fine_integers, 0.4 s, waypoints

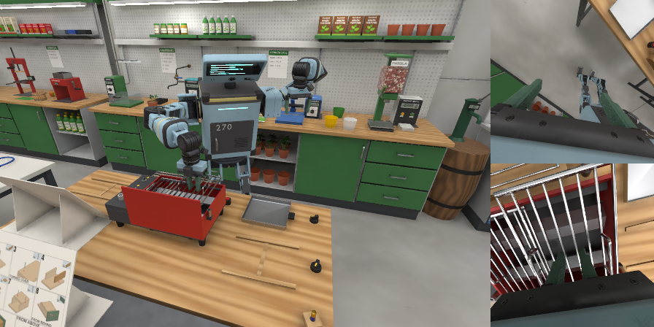R 595 -260 1049, -1 0 -100, 50 86 -1, 25. L 299 314 1258, 0 0 -100, 0 -100 0, 110. Base. Camera 1495 -263 1615, -86 21 -46, 24 97 0
59485,-26035,104924,-8165,-30193,65,2536,29860,31434,125766,-31411,-13,-4,11000,0,0,0

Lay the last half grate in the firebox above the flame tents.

60174,-25812,104404,-8172,-30277,47,37,29765,31402,125804,-31418,-12,-14,11000,13,7,-1
